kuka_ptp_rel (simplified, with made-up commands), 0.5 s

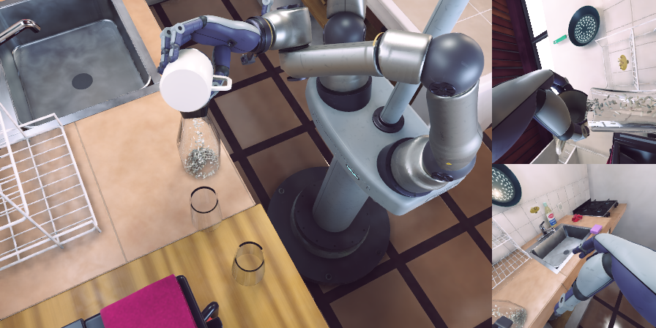R joints -45 -23 115 116 -82 -49, 312 -246 232, 67 27 -69, 31 -95 -7, 106, tips 16 -12 136, 28 115 137, 6 116 138, -18 116 134. L joints -48 30 110 -134 81 70, 536 -35 318, 78 62 -6, -54 63 -56, 67, tips 18 -8 137, 26 -90 138, 5 -93 138, -15 -90 134. Camera 681 416 893, -24 -41 -88, -88 47 2

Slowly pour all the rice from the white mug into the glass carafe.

L: PTP_REL {A1 0.72, A2 0.54, A3 1.13, A4 -3.20, A5 1.60, A6 -1.13}
L: GRIP(53.0)
